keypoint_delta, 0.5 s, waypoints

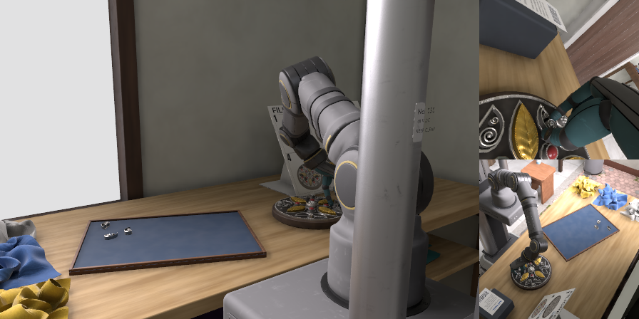R 254 336 1046, 4 100 0, 97 -4 -23, 7, tips 13 25 105, 13 52 106, 5 37 59. Base. Camera 373, 0 21 98, 100 0 0

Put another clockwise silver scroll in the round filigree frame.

R500500500491501502509501497t500495500i500507499m500500501 B501499500
